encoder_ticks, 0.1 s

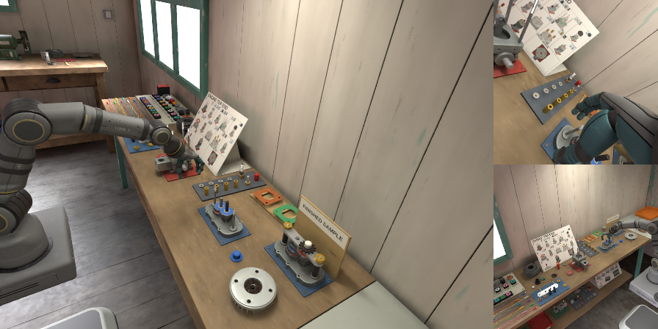R joints 21 19 22 95 -5 30 -4, 579 10 165, 1 0 -100, 100 10 1, 58, tips 12 4 105, 20 74 105, 5 75 105. Torso joints 461. Base. Camera 248 -804 726, 50 70 -51, 84 -54 8
2281,2267,2302,3124,1988,2392,2006,58,12,4,105,20,74,105,5,75,105,461,0,0,2048

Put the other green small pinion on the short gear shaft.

2195,2210,2302,3188,1947,2381,2102,58,12,4,105,20,74,105,5,75,106,461,0,0,2048
